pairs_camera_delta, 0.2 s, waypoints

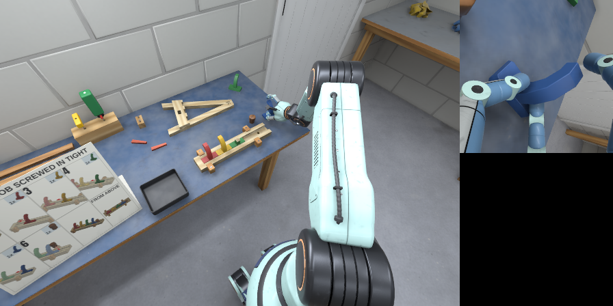R 205 -216 1035, -36 -26 90, 66 -75 4, 49, tips 0 -17 146, 54 31 147, -15 9 146. Base. Camera 760, 0 -58 -82

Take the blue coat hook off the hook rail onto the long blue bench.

position x=+0 y=+0 z=+0 grip=+16 thumb thumb_x=+0 thumb_y=-15 thumb_z=-2 index index_x=+0 index_y=+0 index_z=+0 middle middle_x=-9 middle_y=+5 middle_z=-2 | base forward=+0 left=+0 turn_left=+0.0
